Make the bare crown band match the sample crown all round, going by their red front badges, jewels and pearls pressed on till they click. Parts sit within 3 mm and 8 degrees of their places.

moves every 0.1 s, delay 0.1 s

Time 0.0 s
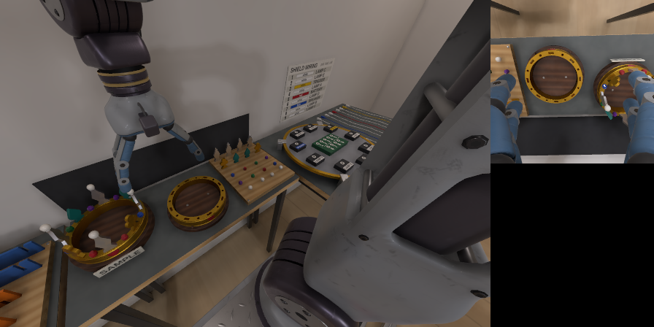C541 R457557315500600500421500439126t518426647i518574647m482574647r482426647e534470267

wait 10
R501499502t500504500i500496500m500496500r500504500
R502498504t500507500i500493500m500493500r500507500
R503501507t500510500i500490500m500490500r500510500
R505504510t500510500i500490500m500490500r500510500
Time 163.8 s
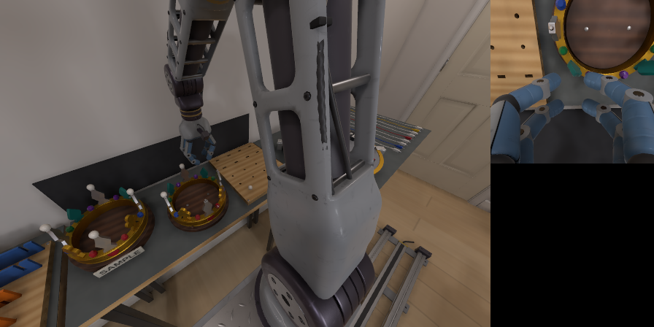C541 R464591365499600500421499439026t518480647i518521646m482519647r482481647e507475301

R557515509
R557516509
R556516509
R556516509
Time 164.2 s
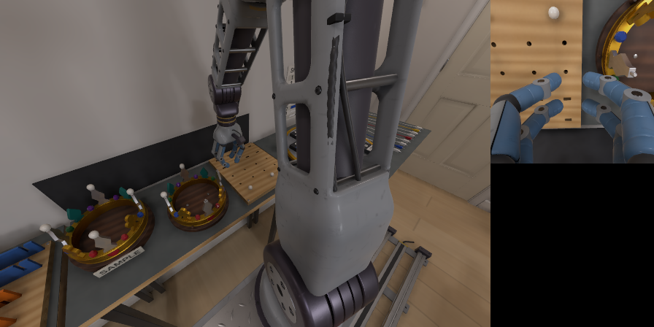C541 R488598369499600500421499439024t518480647i518520646m482520647r482480647e514475303

R556516509
R555518509
R552519508
R541518506
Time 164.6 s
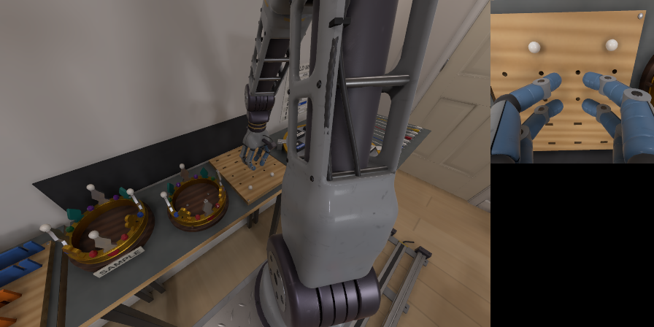C541 R512605373499600500421499439024t518480647i518520646m482520647r482480647e522476308

R527515504
R513509503
hold
hold
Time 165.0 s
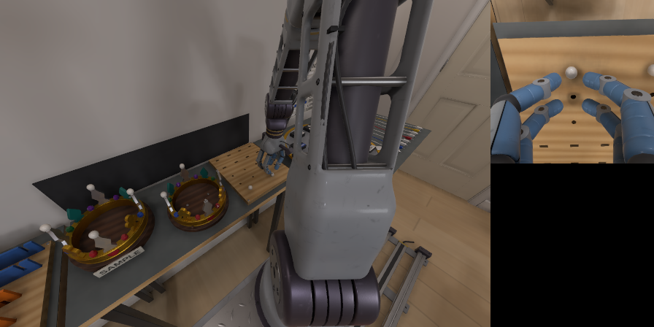C541 R525612374499600500421499439024t518480647i518520646m482520647r482480647e526478314

R499500500
hold
hold
R500507500
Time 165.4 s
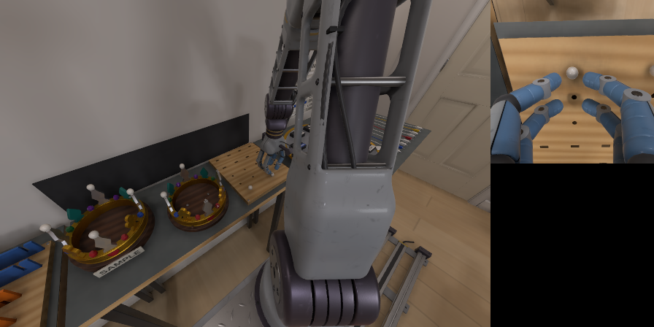C541 R525612375500600500421500439024t518480647i518520646m482520647r482480647e526478314

R500514500
R500515500
R500511500
R500506500
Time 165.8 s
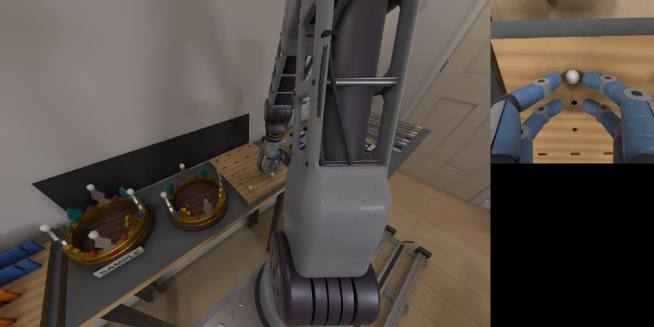C541 R525616375500600500421500439024t518480647i518520646m482520647r482480647e526480317

hold
hold
Rt500502500i500499500m500498500r500502500
Rt500505500i500496500m500495500r500505500
Rt500505500
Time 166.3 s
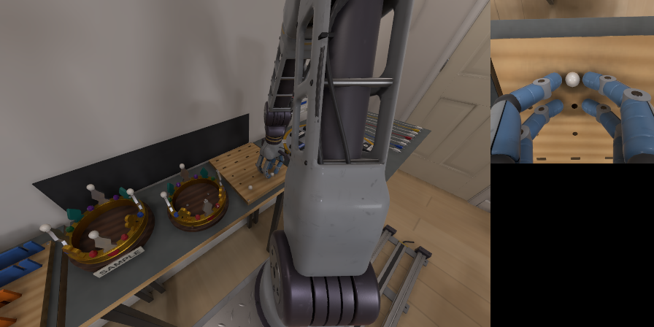C541 R525618375500600500421500439023t518481647i518520646m482519647r482481647e526480318

Rt500505500i500496500m500495500r500505500
Rt500505500i500495500m500495500r500505500
Rt500505500m500495500r500505500
Rt500500499i500501500m500495500r500505500
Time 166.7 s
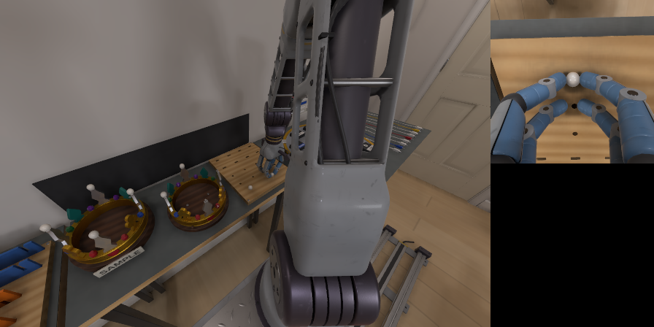C541 R525618375500600500421500439014t518487647i518516647m482513647r482487647e526480318

Ri500501500m500495500r500505500
Rt500499499m500495500r500505500
Rm500495500r500505500
Rt500502499i500495498m500497498r500504498
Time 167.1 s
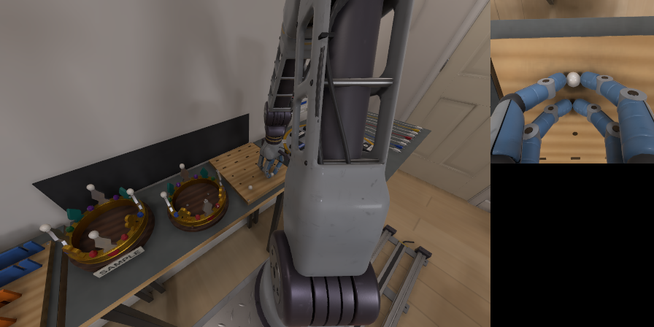C541 R525618375500600500421500439016t518486646i518517647m482508647r482492647e526480318

Rt500507498i500488496m500491495r500509495
Rt500512496i500482493m500485492r500515492
Rt500512495m500485492r500515492
hold
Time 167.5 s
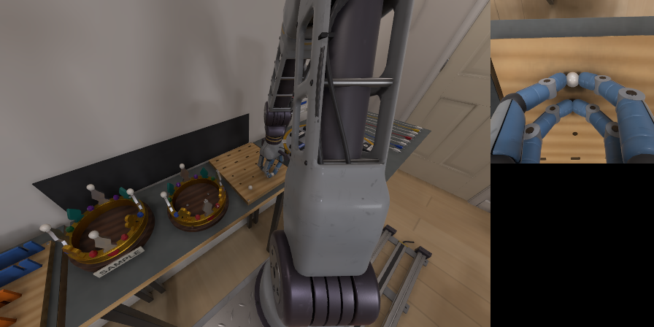C541 R525618375500600500421500439011t518488646i518514646m482506645r482494646e526480318

R500499500
R500496500m500486493
R500493500
R498490499
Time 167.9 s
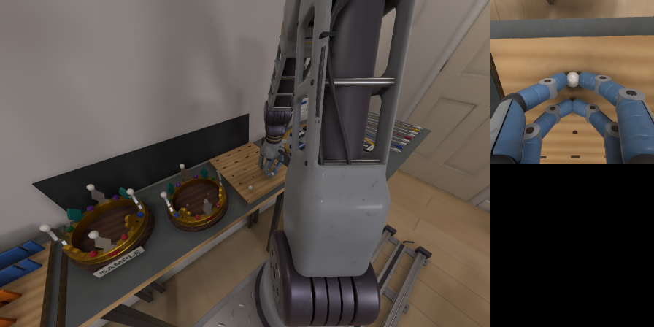C541 R525617375500600500421500439011t518488646i518515646m482505645r482495645e526480318

R490485492
R480480483
R469478474
R461478467
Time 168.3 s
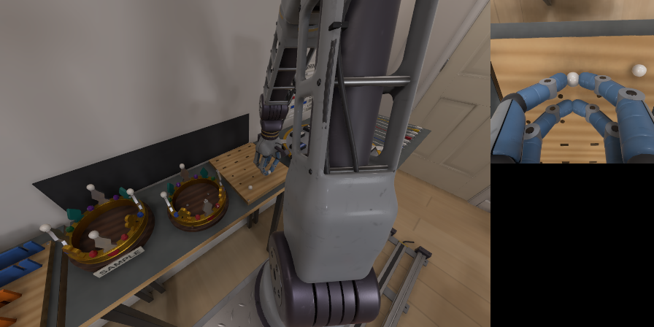C541 R519610370500600500421500439011t518488646i518515646m482505645r482495645e524477310

R457478463
R456479462
R456480463
R456480463
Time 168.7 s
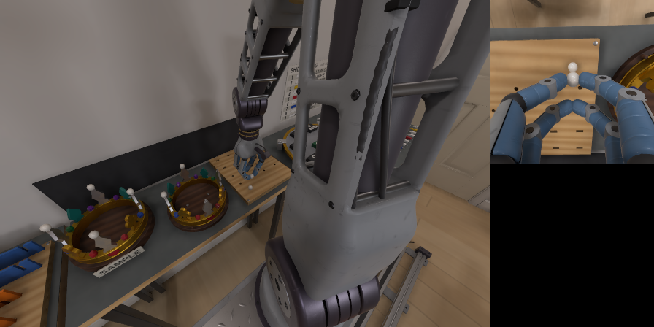C541 R501600354501600501421501439011t518488646i518515646m482505645r482495645e521472293

R456480462
R456481463
R456482463
R458484464
